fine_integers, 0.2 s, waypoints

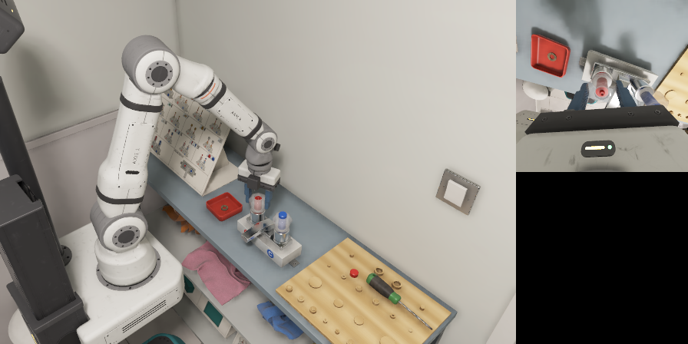R 443 -84 979, -1 0 -100, 38 -93 -1, 50. Base. Camera -249 -807 1873, 54 57 -62, 74 -68 2
44338,-8429,97943,-30793,-6025,131,4987,0,0,0

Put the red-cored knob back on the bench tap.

44338,-8428,97727,-30799,-6026,133,6420,18,2,-1
